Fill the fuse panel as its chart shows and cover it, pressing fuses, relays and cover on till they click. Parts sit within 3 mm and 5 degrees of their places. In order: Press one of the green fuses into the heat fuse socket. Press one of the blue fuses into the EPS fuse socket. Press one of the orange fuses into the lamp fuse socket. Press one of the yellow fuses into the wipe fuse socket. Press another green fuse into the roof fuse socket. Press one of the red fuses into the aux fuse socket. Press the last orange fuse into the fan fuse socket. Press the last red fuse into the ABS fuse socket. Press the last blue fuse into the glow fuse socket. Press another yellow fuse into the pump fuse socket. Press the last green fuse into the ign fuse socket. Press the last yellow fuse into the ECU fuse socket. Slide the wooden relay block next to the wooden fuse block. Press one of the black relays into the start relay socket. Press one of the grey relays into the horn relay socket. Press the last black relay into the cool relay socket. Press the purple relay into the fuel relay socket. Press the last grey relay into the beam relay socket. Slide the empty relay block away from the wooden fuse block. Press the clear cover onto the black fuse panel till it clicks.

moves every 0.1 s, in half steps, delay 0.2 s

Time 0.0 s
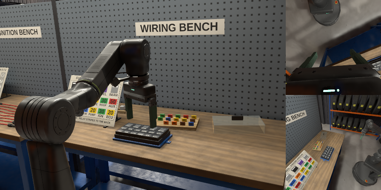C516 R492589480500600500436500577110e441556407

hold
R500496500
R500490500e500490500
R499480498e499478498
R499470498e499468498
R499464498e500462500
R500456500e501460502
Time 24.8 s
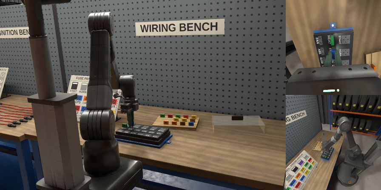C516 R475648625500600500548500588008e454512577

R499516498
R499520498
R501522497
R501520497
R499516498
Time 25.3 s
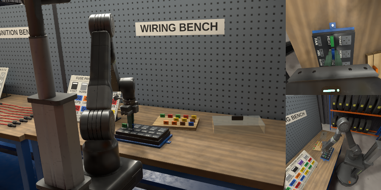C516 R475651625500600500548500588008e454514580

R499506498
R499498498
R501496497
hold
hold
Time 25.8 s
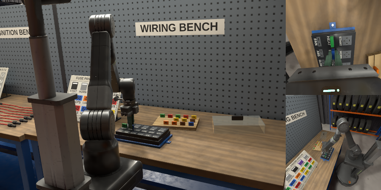C516 R475652625500600500548500588008e454514580

R499496498500500500512
hold
hold
hold
R501498497
hold
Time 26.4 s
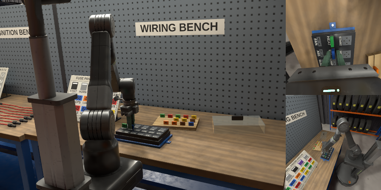C516 R475651625500600500548500588020e454514580

R501488497
R499468498
R516456506500498500500
R543458521500494500500
R569472536500492500500
R584490545500490500500
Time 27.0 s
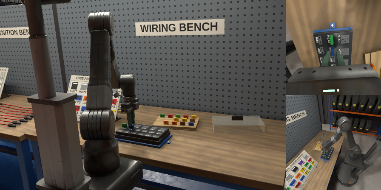C516 R476645626500600500547500588020e455512576

R590502549500490500500
R592506548500490500500
R592504548501490497500
R592502548501490497500
R587508548500490500500
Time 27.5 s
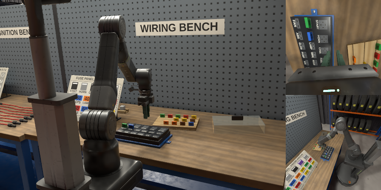C516 R498643638499600500539501592020e466517583

R585518547500488500500
R567528535
R536536518502496499500
R513530505
hold
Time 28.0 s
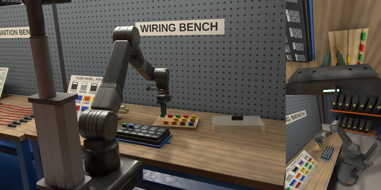C516 R522647651499600499530501595020e479530593

hold
hold
hold
R499516498
R499530498
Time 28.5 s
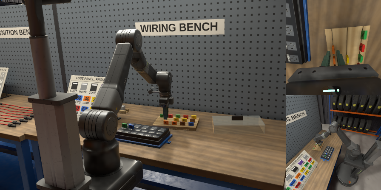C516 R523651652500600500529500596020e481532595

R499536498
R497530499
R497518499
R499506498
hold
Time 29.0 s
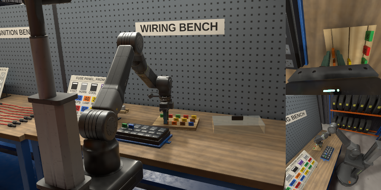C516 R523658652500600500529500596020e482536598

R499498498500502500480
hold
hold
hold
hold
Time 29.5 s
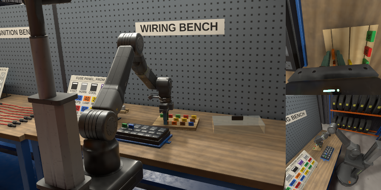C516 R523659652500600500530500595020e482537598

hold
R499494498
R499478498
R498458496
R495434493
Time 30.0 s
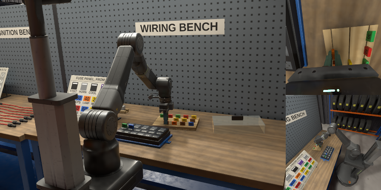C516 R523659652500600500530500595008e482536598

R486418488
R464430470500504500500
R440454449500508500500
R427476439500510500500
R421490435498512501500
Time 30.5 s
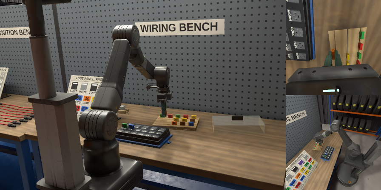C516 R519642649500600500531500595008e477526589

R420496434498512501500
R420496434500512500500
R421496435500512500500
R426500438500510500500
R440510449499508503500
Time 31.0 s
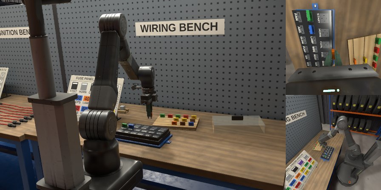C516 R498639631500600500542500591008e465513576

R457522464499506503500
R478536479
R492538492
R499524498
hold
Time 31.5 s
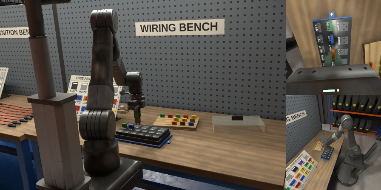C516 R484644620500600500548500588008e459510572

hold
hold
R500502500
R500506500
R499508498
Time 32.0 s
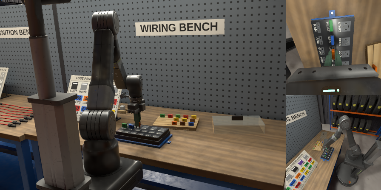C516 R484647620500600500548500588008e459511575

R501508497
R501512497
R499516498
R499520498
R499522498
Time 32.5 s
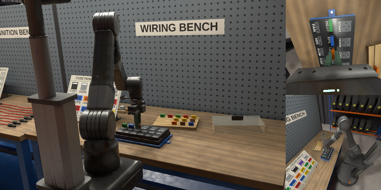C516 R484649620499600500548500588008e459512577

R501520497
R501514497500500500500
R501506497
R501498497
R501496497
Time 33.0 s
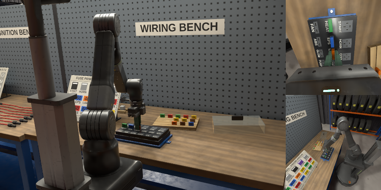C516 R484652620500600500548500588008e460514579

hold
hold
R501496497500500500512
hold
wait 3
R499498498
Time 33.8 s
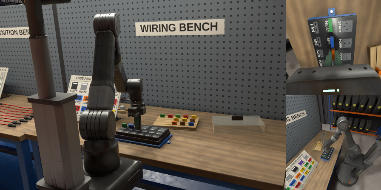C516 R484652620499600500548500588011e460514579

R499486498
R499466498
R515456509500498500500
R541458531500496500500
R566474548500494500500
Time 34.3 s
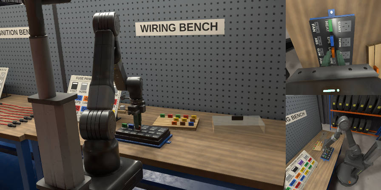C516 R484648620500600500548500588020e459512576

R580492558500492500500
R584500560499492498500
R584502562499492498500
R584504562502490499500
R584504560502490499500
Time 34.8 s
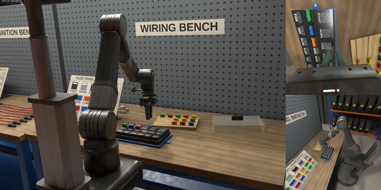C516 R501642633500600500542501591020e468516580

R582502561502492499500
R583502563502492499500
R582506561500492500503
R581514559499490498500
R562526546
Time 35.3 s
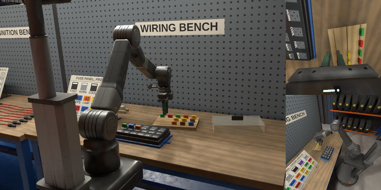C516 R525643651499600500534500594020e481529592

R533536523502498499500
R512530508
R501514502
hold
hold
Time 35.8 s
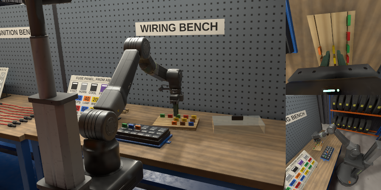C516 R539651661500600500530500595023e489543600

hold
R499514498
R498530501500502500500
R496536502500504500500
R496532502
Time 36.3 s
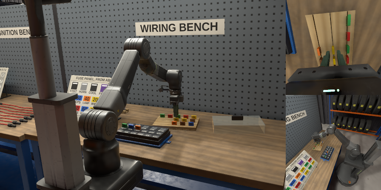C516 R539652662500600500530500595023e490543601

R497518499
hold
hold
R499498498500500500477
hold
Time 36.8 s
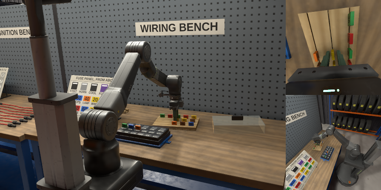C516 R538659662500600500532500595023e490547603

hold
hold
hold
hold
R499486498
R499468498
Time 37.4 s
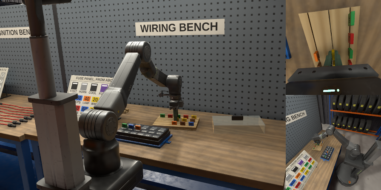C516 R538659662500600500532500595008e490547603

R496444495
R492420490
R476418473500502500500
R451444449500506500500
R435470432500508500500
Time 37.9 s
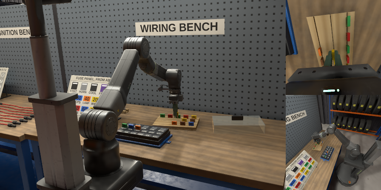C516 R538648661500600500532500595008e488540599

R429486423500508500500
R426494422498508501500
R425496423498508501500
R426498422500508500500
R426496422500508500500
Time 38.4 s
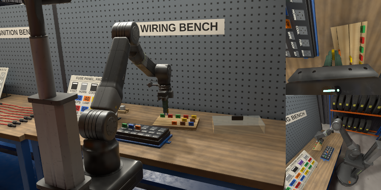C516 R521639644500600500538500592008e477522585

R426496422499508503500
R427498424499508503500
R437504431500508500500
R450516447500506500500
R468530466
